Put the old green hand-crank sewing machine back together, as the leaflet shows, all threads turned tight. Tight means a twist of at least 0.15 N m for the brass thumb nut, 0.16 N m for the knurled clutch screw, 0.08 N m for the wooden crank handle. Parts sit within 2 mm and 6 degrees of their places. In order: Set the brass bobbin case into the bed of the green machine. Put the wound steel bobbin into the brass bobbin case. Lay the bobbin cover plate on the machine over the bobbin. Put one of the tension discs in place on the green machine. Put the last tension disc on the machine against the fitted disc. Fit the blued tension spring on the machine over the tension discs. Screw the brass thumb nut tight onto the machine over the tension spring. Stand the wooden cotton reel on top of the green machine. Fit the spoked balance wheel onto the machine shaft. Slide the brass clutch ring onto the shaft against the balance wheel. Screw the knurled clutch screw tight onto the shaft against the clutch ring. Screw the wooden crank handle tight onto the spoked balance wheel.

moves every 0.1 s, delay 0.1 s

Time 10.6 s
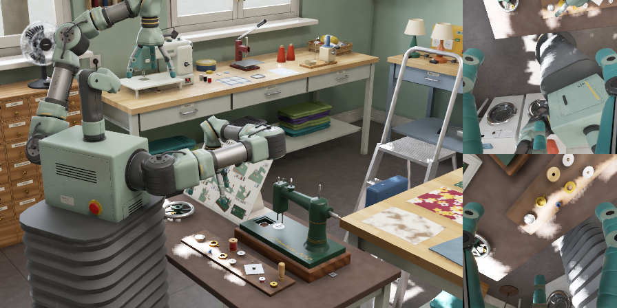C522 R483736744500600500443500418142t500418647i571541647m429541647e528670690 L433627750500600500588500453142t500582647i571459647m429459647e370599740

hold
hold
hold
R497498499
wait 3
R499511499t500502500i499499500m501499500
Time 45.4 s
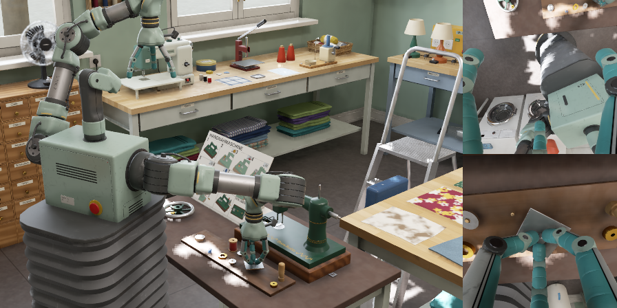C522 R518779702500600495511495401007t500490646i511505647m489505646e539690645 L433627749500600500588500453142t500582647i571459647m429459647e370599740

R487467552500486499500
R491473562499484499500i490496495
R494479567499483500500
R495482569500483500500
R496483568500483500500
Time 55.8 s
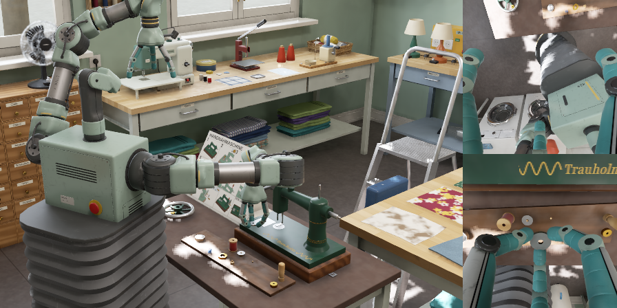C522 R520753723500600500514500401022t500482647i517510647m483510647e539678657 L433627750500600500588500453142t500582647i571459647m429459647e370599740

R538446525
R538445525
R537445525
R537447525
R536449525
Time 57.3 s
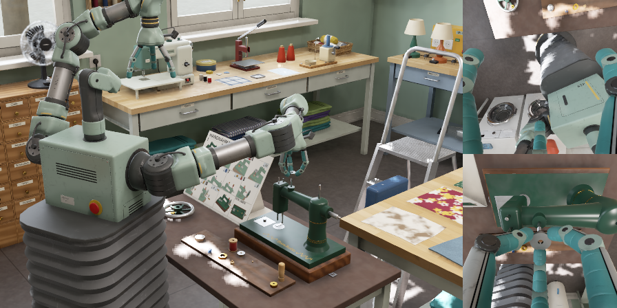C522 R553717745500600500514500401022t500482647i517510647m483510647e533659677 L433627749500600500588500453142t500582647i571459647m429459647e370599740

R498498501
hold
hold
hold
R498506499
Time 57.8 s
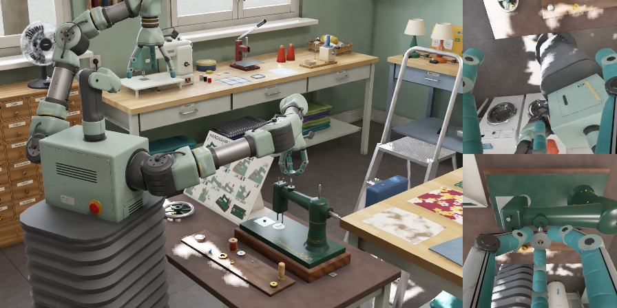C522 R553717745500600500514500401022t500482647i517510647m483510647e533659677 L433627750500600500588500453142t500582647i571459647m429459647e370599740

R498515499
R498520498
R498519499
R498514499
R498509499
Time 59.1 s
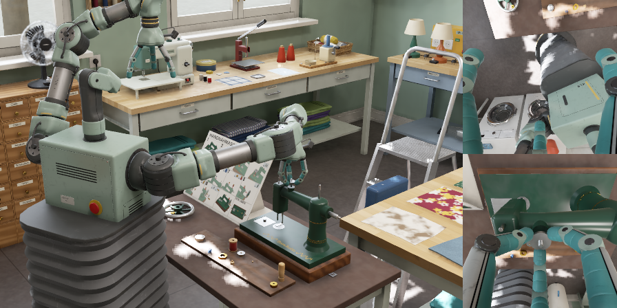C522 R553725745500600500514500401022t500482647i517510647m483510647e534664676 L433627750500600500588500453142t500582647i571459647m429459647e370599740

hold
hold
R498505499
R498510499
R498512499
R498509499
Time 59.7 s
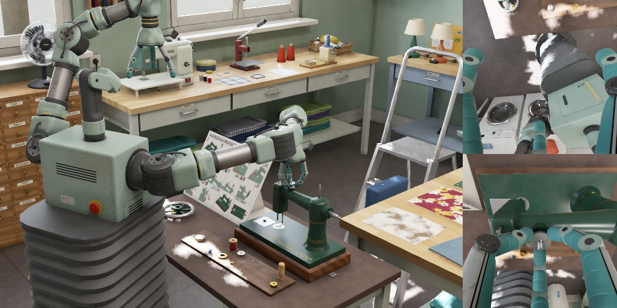C522 R553728745500600500514500401022t500482647i517509647m483510647e534665676 L433627749500600500588500453142t500582647i571459647m429459647e370599740

hold
R498501499
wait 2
Rt500503499i496498498m503499499
Rt500501500i499500500m500500501
Rt500498500i501501500m499501500
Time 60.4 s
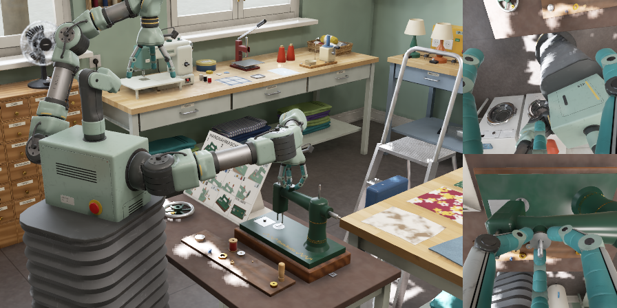C522 R553730745500600500514500401022t500482647i517509647m483510647e534666676 L433627749500600500588500453142t500582647i571459647m429459647e370599740

Rt500497500i502501500m497501500
Rt500496499i504502499m497502499
Rt500493500i506503500m494503500
Ri505503500m496502500
Ri503502500
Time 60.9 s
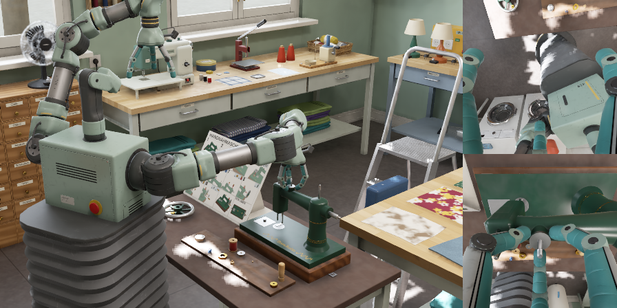C522 R553730745500600500514500401031t500477646i521512647m479512647e534667676 L433627749500600500588500453142t500582647i571459647m429459647e370599740

hold
hold
R499495499
R499490499
R498481499
R497471499
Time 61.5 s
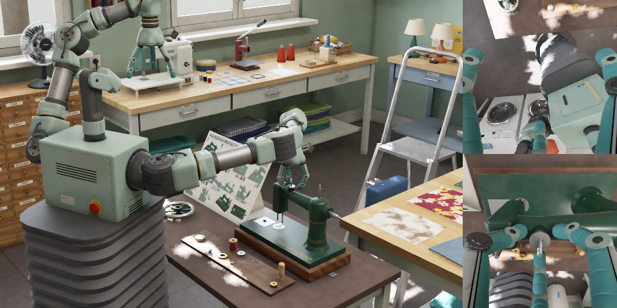C522 R553729745500600500514500401038t500473647i524513647m477513647e534666676 L433627750500600500588500453142t500582647i571459647m429459647e370599740

R489468493500501500500
R474472483500504500500
R462493475500507500500
R457521473500509500500
R457544475500511501500
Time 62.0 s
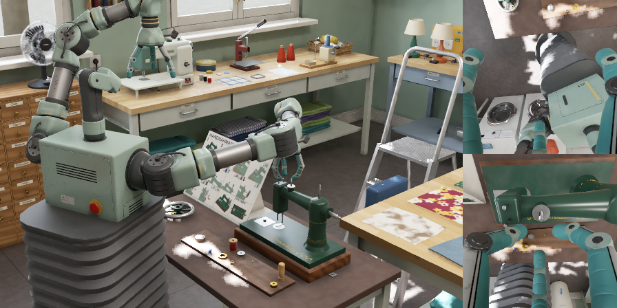C522 R546719740501600500510500400038t500473647i524513647m477513647e535661670 L433627750500600500588500453142t500582647i571459647m429459647e370599740

R457555477500511501500
R457558479500511501500
R457558479500510500500
R457558478500511500500
R457558477500511501500
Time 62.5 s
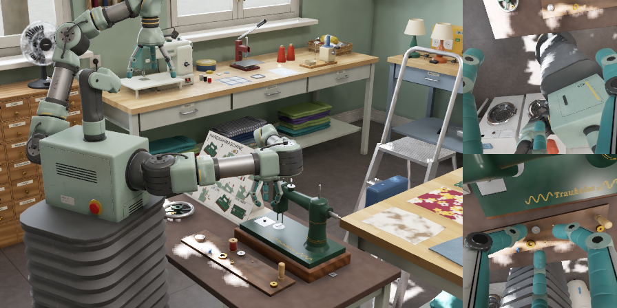C522 R528742731500600500494500400038t500473647i524513647m477513647e538673662 L433627750500600500588500453142t500582647i571459647m429459647e370599740

R459558480500511501500
R463560485500511501500e497533507
R470555492500510500500e495530513
R478547497500508500500
R486532500501506500500
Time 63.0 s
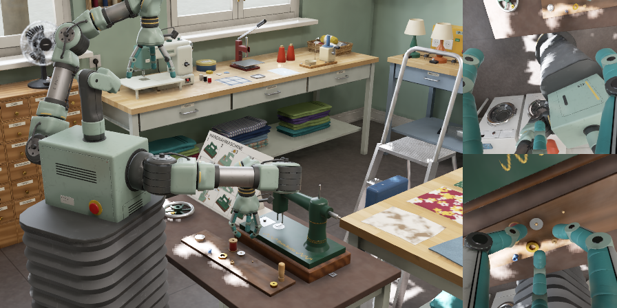C522 R511768724500600500478500403038t500473647i524514647m477513647e538688663 L433627749500600500588500453142t500582647i571459647m429459647e370599740

R492516500
hold
R498499499500500500500
hold
hold
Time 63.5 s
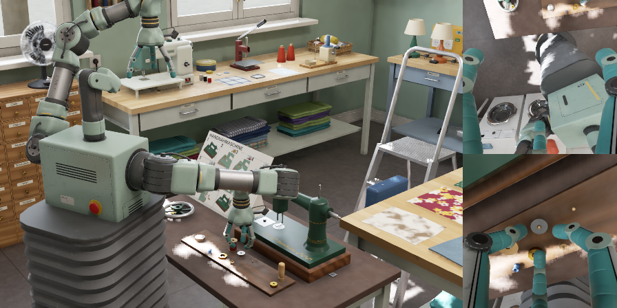C522 R508777724500600500473500404038t500473647i524514647m477513647e537693664 L433627749500600500588500453142t500582647i571459647m429459647e370599740

R499507500
R500515500
R499521500
R499520501
R499516501
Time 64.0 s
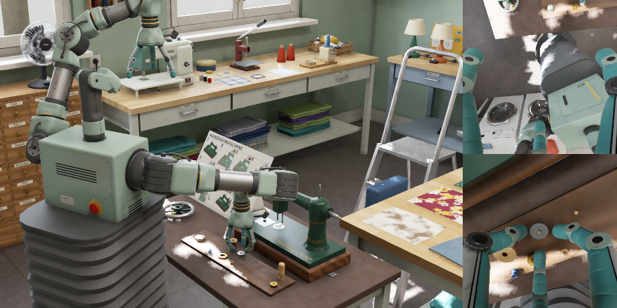C522 R508781724500600500473500404038t500473647i524514647m477513647e536695665 L433627750500600500588500453142t500582647i571459647m429459647e370599740

R499511500
hold
R499501499
hold
hold
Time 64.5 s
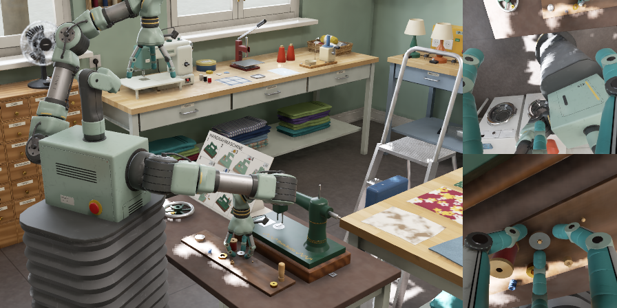C522 R508786724500600500473500404038t500473647i524514647m477513647e535698666 L433627749500600500588500453142t500582647i571459647m429459647e370599740

hold
R499499500
Rm500501499
hold
R499499500
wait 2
Rt500505500i496498500m503498501
hold
Rt500506500
R499499499t500506500i496497500m505497500
Rt500506500i496497500
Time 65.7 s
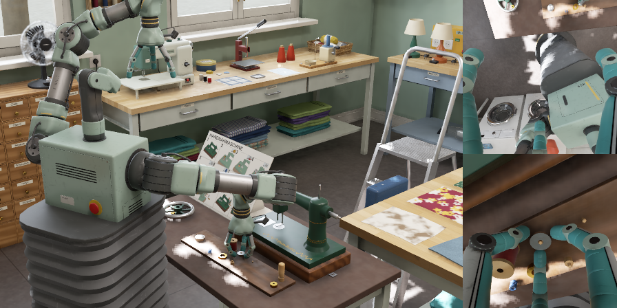C522 R508787724500600500473500404031t500478647i520512647m479513647e535698666 L433627750500600500588500453142t500582647i571459647m429459647e370599740

Rt500506500i496497500m505497500
Rt500501499i499500500m506497499
Rt500502499i498499499m502498499
Rt500505498i494497497m506496497
Rt500506498i493496497m507496497
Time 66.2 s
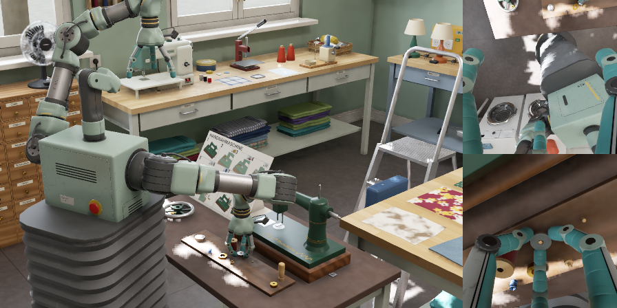C522 R508786724500600500473500404024t500482647i518510647m482511647e535698666 L433627749500600500588500453142t500582647i571459647m429459647e370599740

hold
hold
R499497499i495497498
R499492499
R500483499
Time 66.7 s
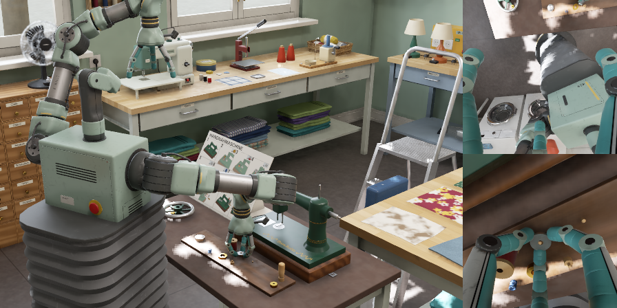C522 R508786724500600500473500404022t500482647i517509646m482510647e535698666 L433627750500600500588500453142t500582647i571459647m429459647e370599740

R500471499500499500500
R504458498500497500500
R510445497500493500500
R519437500500491500500
R527435506500490500500
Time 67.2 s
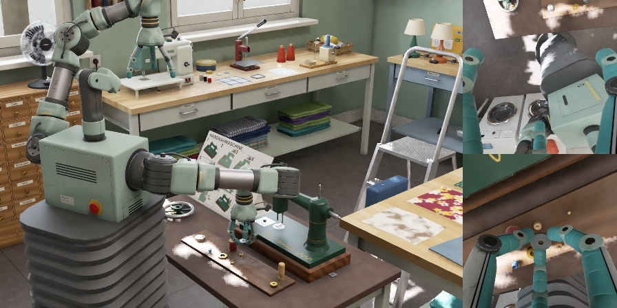C522 R511771724500600500478500403022t500483647i517509646m482510647e537691663 L433627749500600500588500453142t500582647i571459647m429459647e370599740

R534437513499491500500
R538439519499491500500
R540440521499492500500
R540440522500491499500
R540440522500491499500
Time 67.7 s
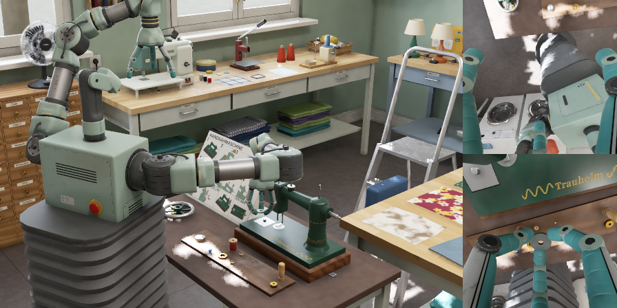C522 R527744730499600500491499400022t500483647i517509646m482510647e539676661 L433627750500600500588500453142t500582647i571459647m429459647e370599740

R539440522500491499500
R539441522500492500500
R539444521500491500500
R536457521500491499500
R530478520500490499500
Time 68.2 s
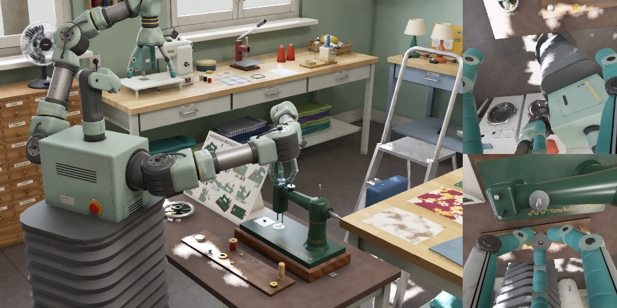C522 R545719740499600500504500400022t500483647i517509646m482510647e536662669 L433627749500600500588500453142t500582647i571459647m429459647e370599740

R521495516500491499500
R511502509500494499500
hold
hold
hold
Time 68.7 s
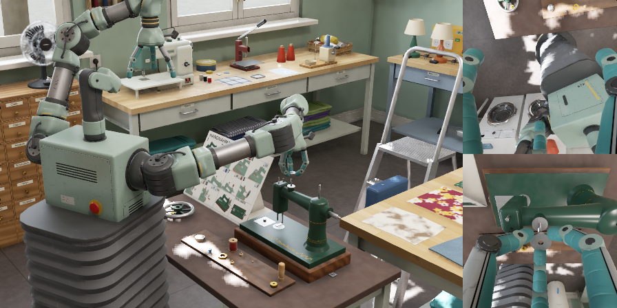C522 R553717745500600499514499401022t500483647i517509646m482510647e533660677 L433627750500600500588500453142t500582647i571459647m429459647e370599740

hold
hold
R498498500
hold
R498498500
Ri494498498m506495497
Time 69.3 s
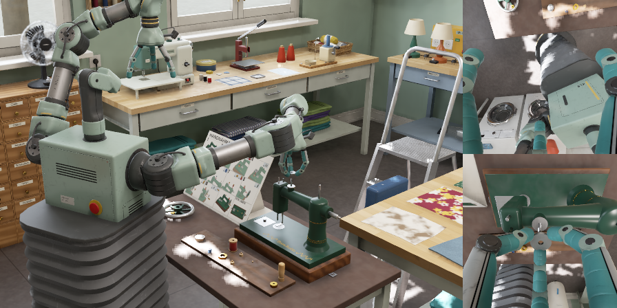C522 R553717745500600500514500401022t500483647i517509646m482510647e533660677 L433627750500600500588500453142t500582647i571459647m429459647e370599740

hold
hold
R498506500
R498514500
R498519500
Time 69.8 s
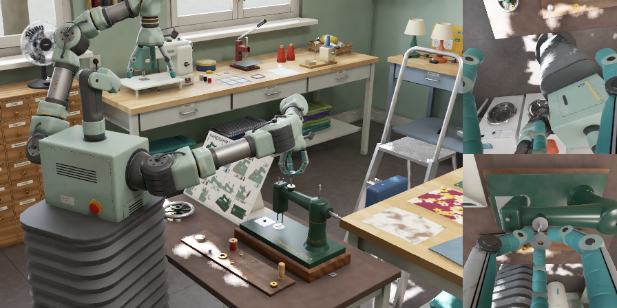C522 R553717745500600500514500401022t500483647i517510646m482510647e533660677 L433627749500600500588500453142t500582647i571459647m429459647e370599740

R498518500
R498514499i496496498m507497497
R498509499
R498504499
hold
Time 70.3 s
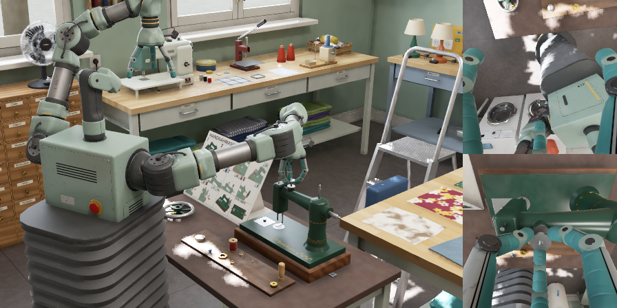C522 R553725745500600499514499401022t500483647i517509647m482510647e533664677 L433627750500600500588500453142t500582647i571459647m429459647e370599740

hold
hold
R498503499i494498498m506496497
R498507499
R498509499
R498507499
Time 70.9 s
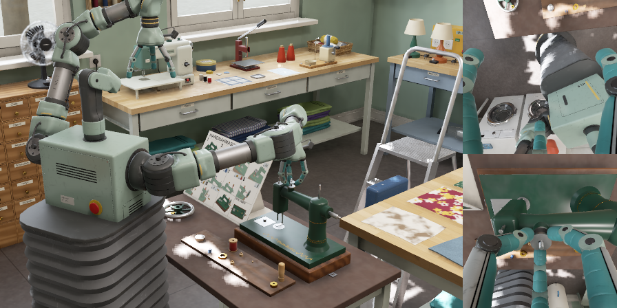C522 R553727745500600500514500401022t500483647i517509647m483510647e534665677 L433627749500600500588500453142t500582647i571459647m429459647e370599740

hold
hold
hold
Rt500502499i497499499m503498499
Rt500501500i499500500m500500501
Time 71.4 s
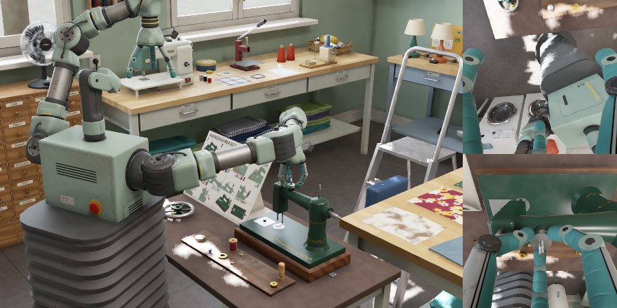C522 R553729745500600500514500401022t500483647i517510647m483510646e534666677 L433627749500600500588500453142t500582647i571459647m429459647e370599740

Rt500498500i501501500m499501500
Rt500497500i502501500m498501500
Rt500496500i503502500m497502500
Rt500492500i506504500m494504500
Ri505503500m496502500
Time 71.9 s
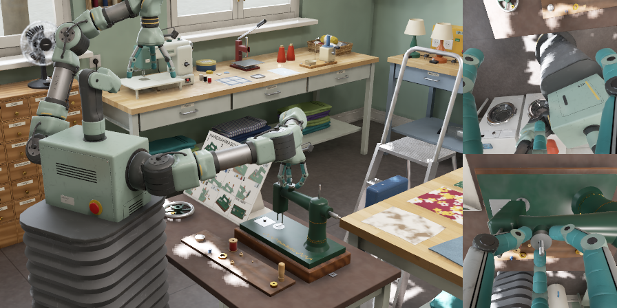C522 R553729745500600500514500401029t500479647i520511647m480512647e534666677 L433627750500600500588500453142t500582647i571459647m429459647e370599740

Ri503502500
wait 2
R499495499
R499491499
R498481499
R496470498
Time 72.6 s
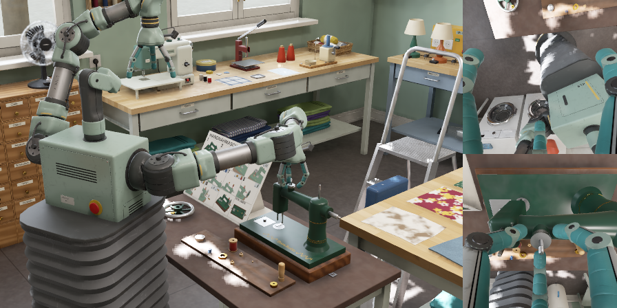C522 R553728745500600500514500401038t500473647i524514647m477514647e534666677 L433627750500600500588500453142t500582647i571459647m429459647e370599740

R486468493500498500500
R468477485500495500500
R453497481500494500500
R445521482500494500500
R443539485500496500500
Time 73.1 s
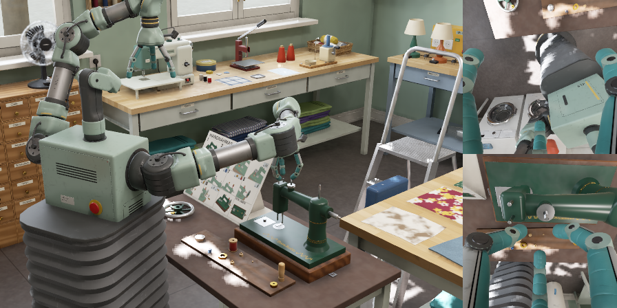C522 R544719742501600500518500402038t500473647i524514647m477514647e535661671 L433627750500600500588500453142t500582647i571459647m429459647e370599740

R442548487500496501500
R442550488500497501500e502523503
R443550489500497501500e501525506
R442550488500497501500
R442549488500497501500
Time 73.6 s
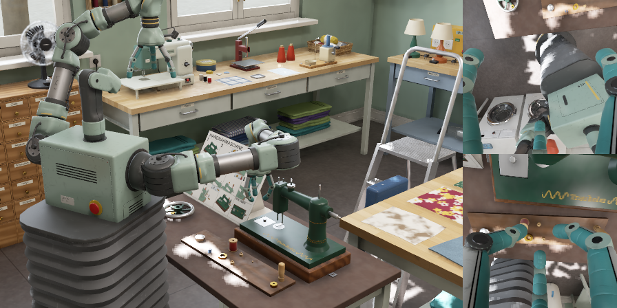C522 R520739736501600500524500403038t500473647i524514647m477513647e537670669 L433628750500600500588500453142t500582647i571459647m429459647e370599740

R442549488500497500500
R443549488500497500500
R444549489501496500500
R445549490501496501500
R451544492500495501500
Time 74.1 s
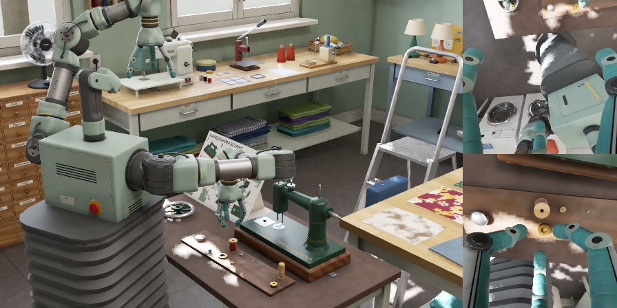C522 R495761732501600500528500404038t500473647i524514647m477514647e534684677 L433627749500600500588500453142t500582647i571459647m429459647e370599740

R460537494500496501500
R473525496500496500500
R485513498
hold
hold
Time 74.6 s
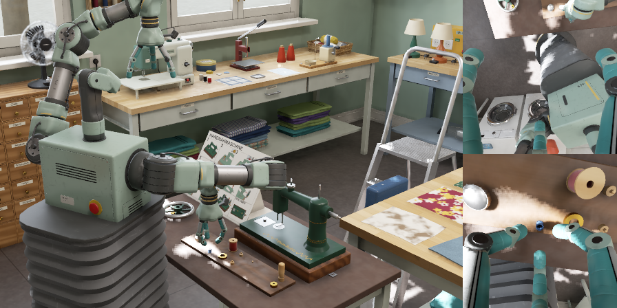C522 R480776730500600500534500406038t500473647i524514647m477514647e529695686 L433627750500600500588500453142t500582647i571459647m429459647e370599740

hold
hold
hold
R500498499
hold
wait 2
